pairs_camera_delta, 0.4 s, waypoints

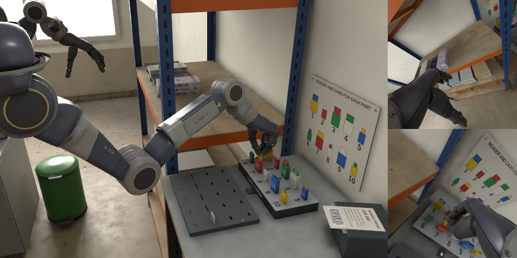R 197 63 983, 4 89 45, 95 -18 27, 0, tips 16 40 124, 24 52 125, 6 52 125, -10 42 56, -22 42 51. L -372 -197 1143, 2 90 44, -85 24 -46, 96, tips 15 12 123, 21 -106 124, 4 -106 125, -13 -107 122, -28 -104 102. Base. Camera 583, -2 -90 -44

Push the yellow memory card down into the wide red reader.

R: position x=-1 y=+14 z=+7 thumb thumb_x=+1 thumb_y=+13 thumb_z=-5 index index_x=-2 index_y=-6 index_z=-2 middle middle_x=+0 middle_y=-6 middle_z=-3 ring ring_x=+0 ring_y=+0 ring_z=+0 little little_x=+1 little_y=+0 little_z=+0 | L: position x=+0 y=+0 z=+0 | base forward=+0 left=+0 turn_left=+0.0
